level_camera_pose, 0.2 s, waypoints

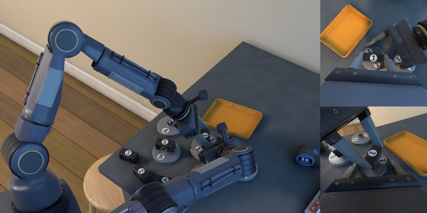R 11 1274 1094, -41 52 75, 88 0 48, 89. L 7 1238 1103, 50 87 1, 1 0 -100, 59. Camera 2162, -8 70 71, 99 11 0
R503819523459552575588500548089 L502809526550587501501500400059

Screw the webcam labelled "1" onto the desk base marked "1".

R503819523459552575588500548073 L502810526547587485468500405047
